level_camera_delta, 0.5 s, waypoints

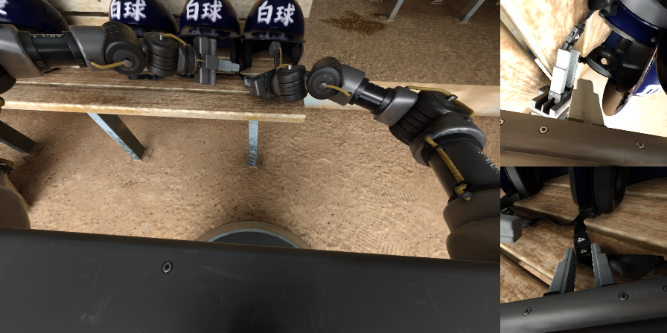R 4 378 576, -51 44 74, 83 0 56, 22. L -48 316 548, 81 39 44, 9 -82 57, 0. Head 4 59. Camera 394, 0 86 52, 100 0 0

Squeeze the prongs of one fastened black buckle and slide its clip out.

R500500500500500500520 L500500500
